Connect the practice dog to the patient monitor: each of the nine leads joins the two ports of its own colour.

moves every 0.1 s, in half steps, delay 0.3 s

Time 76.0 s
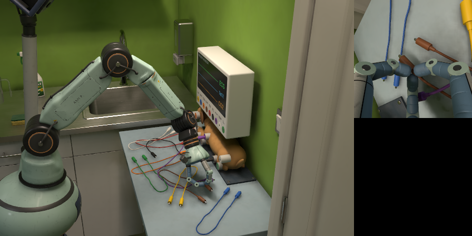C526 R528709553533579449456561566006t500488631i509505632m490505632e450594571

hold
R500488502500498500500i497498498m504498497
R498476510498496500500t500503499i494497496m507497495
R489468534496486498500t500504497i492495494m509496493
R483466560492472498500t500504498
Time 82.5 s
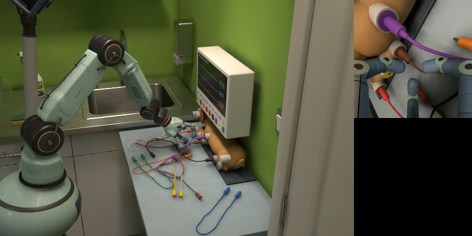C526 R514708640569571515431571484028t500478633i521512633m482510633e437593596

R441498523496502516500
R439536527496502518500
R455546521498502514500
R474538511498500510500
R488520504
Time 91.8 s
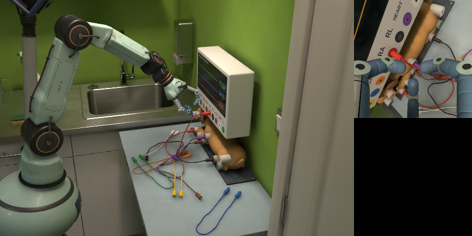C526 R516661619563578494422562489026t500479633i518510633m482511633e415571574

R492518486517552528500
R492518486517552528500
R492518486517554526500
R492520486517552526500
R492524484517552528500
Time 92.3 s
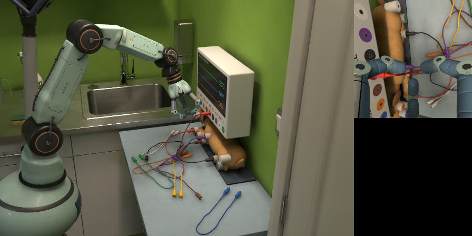C526 R512666615533593484415537539026t500480633i518510633m482511633e423576578

R492526484517552528500
R492528484517552528500
R492532484517552526500
R492534484517552526500
R492534484517552528500
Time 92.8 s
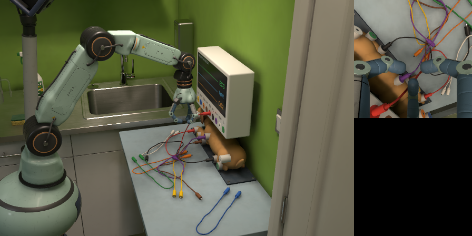C526 R509673611501600492440507580026t500480633i518510633m482511633e433582578

R492536484519552528500
R494538484519552526500
R494540484517552526500
R492544484517552526500
R492550484517552526500
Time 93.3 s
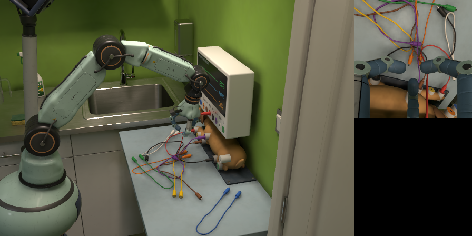C526 R506682607476596515487482598026t500480633i518510633m482511633e443588574

R494552484517550526500
R494560486515542522500
R496564490512532516500
R498554494506518508500
R498540498502508504500
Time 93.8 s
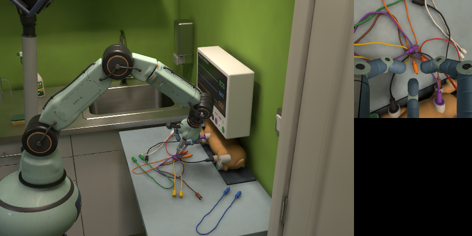C526 R505695604467584543539470587026t500480633i518510633m482511633e451594566

R498524500
hold
hold
hold
R500484500498498498500
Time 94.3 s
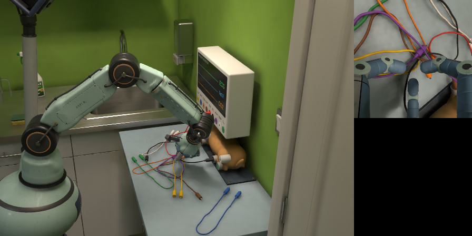C526 R504706603468580551552470580026t500480633i518510633m482511633e457601564

R500468502496496496500
R498458502488490490500
R496458504480484482500
R496466506471476473500
R498478506463470467500
R498484506461468463500
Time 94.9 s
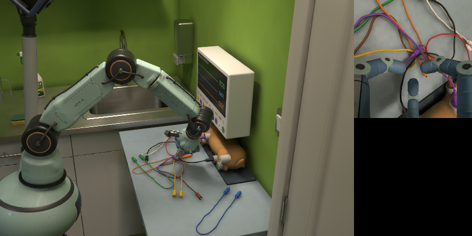C526 R504701603469583546547471583026t500480633i518510633m482511633e453596565

R498492506463470463500
R500512506469476471500
R502532506478482479500
R502540504488490488500
R500538502
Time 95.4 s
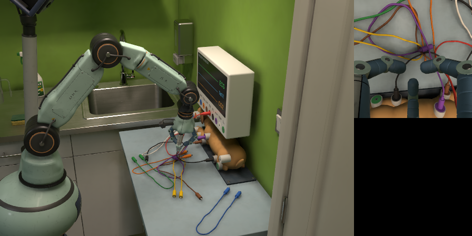C526 R504695603490599511517491598026t500480633i518510633m482511633e440585573

R500524500498498498500
hold
hold
R498508500
R498522500
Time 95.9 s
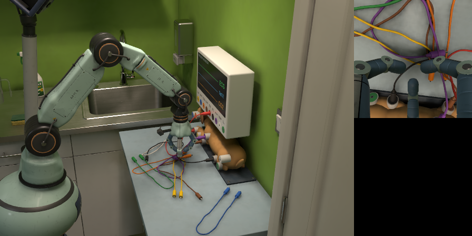C526 R504704604500600500508500600026t500480633i518510633m482511633e441587577

R498538502500502502500
R498546502
R498546502
R498538502t500505500i495497500m504497500
R498526502
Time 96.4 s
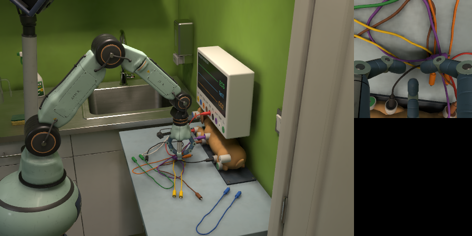C526 R504708604500600500508500600026t500480633i518510633m482511633e443589578

R500516500t500505500i495497500m505497500
Rt500504500i495497500m505497500
Rt500504500i495497500m505497500
Rt500504500i495497500m505497500
Rt500505499i495497499m505497499
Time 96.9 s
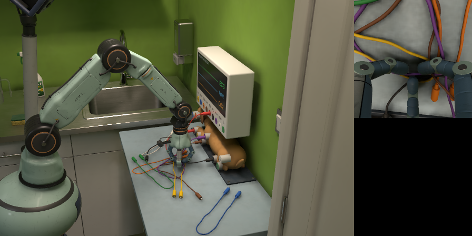C526 R503717605500600500508501600016t500484633i514508633m486508633e447593580

Rt500505500i494497499m506498499
Rt500505500i494497499m506497499
Rt500506500i498499499m502499499
Rt500503497i495498496m505497496
Rt500506495i491495493m509495493
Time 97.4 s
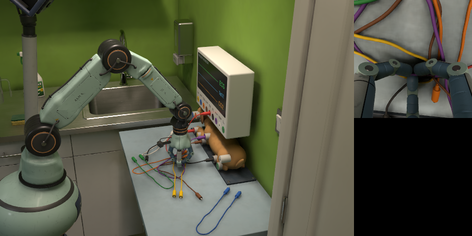C526 R503718604500600500508500600005t500490633i509505634m490505634e447593580

Rt500508493i488493491m512493491
Ri488494492
Rt500508495
hold
hold
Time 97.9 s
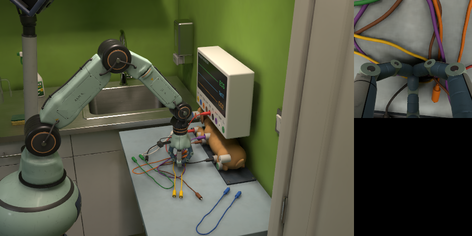C526 R503718604500600500508500600001t500492633i507503633m492505634e447593580

R502498496
R504496492
R508494484
R513492476
R515490474
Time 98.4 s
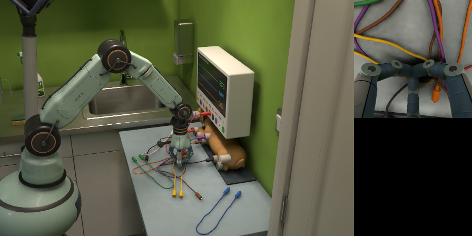C526 R504717604500600500508500600000t500493633i506503633m492505633e447593579

R513490476
R510492482
R506494486
hold
hold
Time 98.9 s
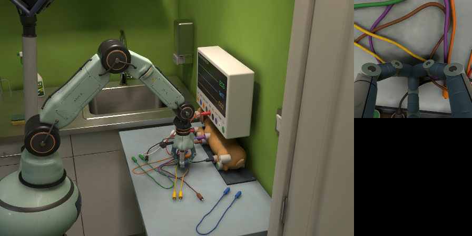C526 R507715599500600500508500600000t500493633i506503633m492505633e447592576

hold
hold
hold
R504500494502502500500
R508500486502504500500
R513502474500506500500
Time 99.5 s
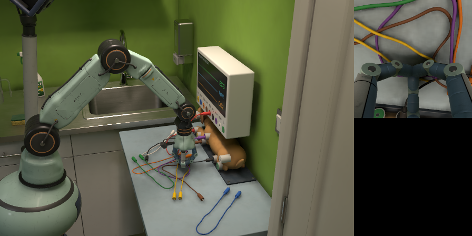C526 R507714597500600500508500600000t500493633i506503633m492505633e447592576

R517502464500508500500
R519502462500510500500
R521500460500516500500
R519500466498528500500
R515498470498538500500
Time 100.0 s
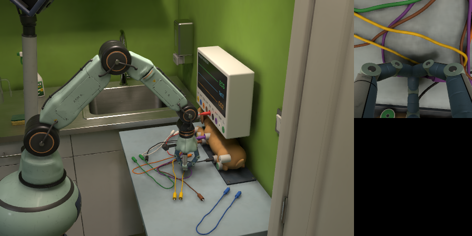C526 R510715592500600500513500599000t500493633i506503633m492505633e448593573

R511496478500548500500
R508496480500554498500
R508496480500556498500
R508496480500558500500
R508496482500558500500
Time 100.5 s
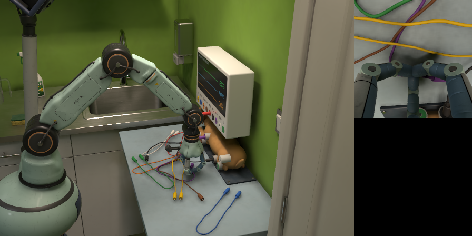C526 R515714583499600500542500591000t500493633i506502633m492505633e450594569

R508496482500558500500
R508496484500558500500
R506500486498558500500
R504502488498556500500
R504502490500556500500
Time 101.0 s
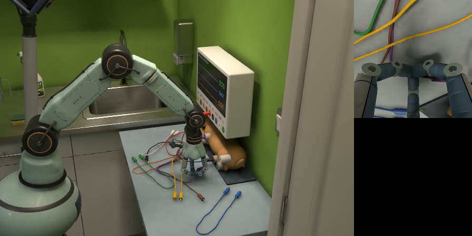C526 R517713578500600500583500556000t500493633i506502633m492505633e451594567

R504502492500558500500
R504504494500556500500
R504504494500558498500
R504504492500558498500
R502506494500550500500
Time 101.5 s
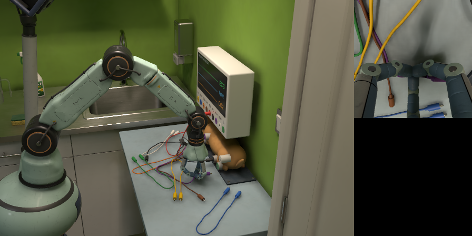C526 R519713575499600500600501505000t500493633i506502633m492505633e452595565

R502510496500542500500
R502514496500528500500
R502516498500516500500i491496493
R500512500t500502497i496498496m505496495
R500508500t500493499i505504499m497501498
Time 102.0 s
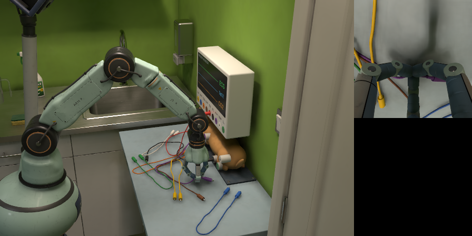C526 R519715573500600500590500456000t500493633i506502633m492505633e453596565

Rt500487500i511507499m491505499
R500498500t500487501i512509501m490505500
R498492500t500492500i509507501m491504500
R496486500t500498500i504503501m496502501
R492474500
